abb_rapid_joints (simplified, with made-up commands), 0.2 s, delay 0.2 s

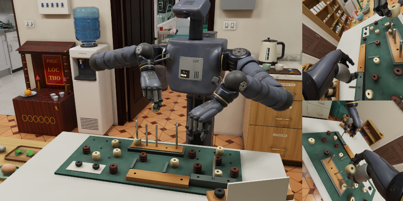R joints 91 32 -75 108 73 -75 38, 516 -16 215, 0 0 -100, 77 64 0, 25, tips 15 26 125, 23 68 125, 6 66 125, -10 43 56, -22 42 51. L joints 68 41 -47 84 81 -75 -16, 631 192 174, 5 -6 -100, -65 76 -8, 14, tips 15 -27 124, 15 -67 126, 6 -43 74, -10 -40 66, -22 -39 60. Torso joints 679. Base. Camera 1493 432 630, -85 -40 -35, -43 90 -2
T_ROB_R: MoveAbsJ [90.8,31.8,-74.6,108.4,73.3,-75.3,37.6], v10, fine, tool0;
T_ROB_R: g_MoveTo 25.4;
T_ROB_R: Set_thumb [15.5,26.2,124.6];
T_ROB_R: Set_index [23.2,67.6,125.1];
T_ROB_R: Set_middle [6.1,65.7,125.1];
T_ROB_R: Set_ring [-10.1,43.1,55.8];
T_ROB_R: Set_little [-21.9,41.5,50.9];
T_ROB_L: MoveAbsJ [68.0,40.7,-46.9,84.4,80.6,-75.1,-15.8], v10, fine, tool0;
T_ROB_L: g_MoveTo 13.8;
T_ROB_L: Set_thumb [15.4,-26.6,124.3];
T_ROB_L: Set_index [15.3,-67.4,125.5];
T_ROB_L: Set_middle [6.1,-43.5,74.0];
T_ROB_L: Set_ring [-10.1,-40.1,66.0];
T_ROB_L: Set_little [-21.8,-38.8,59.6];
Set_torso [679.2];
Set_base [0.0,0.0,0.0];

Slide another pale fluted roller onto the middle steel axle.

T_ROB_R: MoveAbsJ [88.5,31.8,-75.4,109.0,71.6,-73.2,37.2], v50, fine, tool0;
T_ROB_R: g_MoveTo 10.7;
T_ROB_R: Set_thumb [16.0,36.6,122.2];
T_ROB_R: Set_index [22.5,62.7,124.0];
T_ROB_R: Set_middle [6.1,59.7,123.1];
T_ROB_R: Set_ring [-10.0,42.6,56.0];
T_ROB_R: Set_little [-21.4,41.3,51.3];
T_ROB_L: MoveAbsJ [69.1,39.7,-44.3,66.8,88.5,-79.1,-40.0], v400, fine, tool0;
T_ROB_L: g_MoveTo 13.4;
T_ROB_L: Set_thumb [15.6,-26.6,124.3];
T_ROB_L: Set_index [15.0,-66.6,125.5];
T_ROB_L: Set_middle [6.0,-43.2,73.7];
T_ROB_L: Set_ring [-10.1,-39.7,65.7];
T_ROB_L: Set_little [-21.5,-39.1,59.4];
Set_base [0.1,0.0,0.0];
